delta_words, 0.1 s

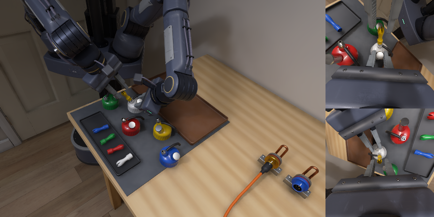R -103 447 525, 45 87 21, -54 45 -71, 28. L -41 496 526, -51 72 47, 32 -36 88, 21. Camera 545, 6 70 71, 100 -8 0

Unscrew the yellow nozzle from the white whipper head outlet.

R right 6 down 12 away 3 L right 0 tipaway 0 close 21
